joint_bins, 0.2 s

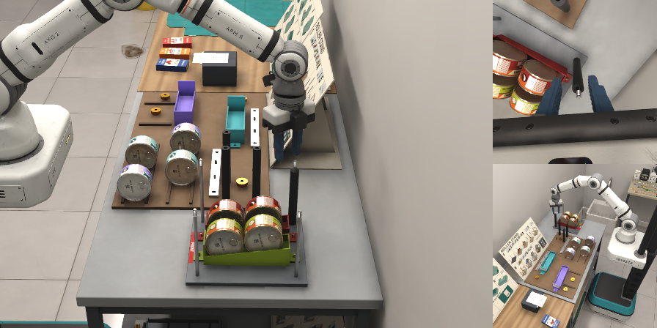R joints 5 47 74 0 59 51, 713 -63 198, 1 -1 -100, 83 56 0, 36. Torso joints 610. Base. Camera 616 -1439 1044, 0 84 -54, 100 0 1

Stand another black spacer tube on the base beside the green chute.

119 116 153 128 116 161 104 128 128 128 128
